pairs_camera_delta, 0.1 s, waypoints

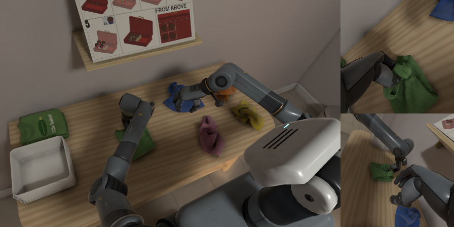R 64 -19 951, -11 58 80, -99 -17 -1, 35, tips 17 21 123, 26 72 125, 6 72 125, -15 72 121. L -167 79 1077, 14 85 51, 48 39 -79, 2, tips 17 -42 122, 25 -61 125, 6 -60 124, -13 -55 121. Base. Camera 1757, 10 -58 -81

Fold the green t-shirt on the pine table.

R: position x=+0 y=+0 z=-1 rotation rx=-0.1 ry=+0.4 rz=+0.0 thumb thumb_x=+0 thumb_y=+0 thumb_z=+0 index index_x=+0 index_y=-1 index_z=+0 middle middle_x=+0 middle_y=+0 middle_z=+0 ring ring_x=+0 ring_y=+0 ring_z=+0 | L: position x=-2 y=-1 z=+3 rotation rx=+2.4 ry=-0.8 rz=+0.9 grip=-2 thumb thumb_x=+1 thumb_y=+3 thumb_z=+1 index index_x=-1 index_y=+4 index_z=-2 middle middle_x=+0 middle_y=+1 middle_z=+1 ring ring_x=-1 ring_y=-5 ring_z=+0 | base forward=+0 left=+0 turn_left=+0.0
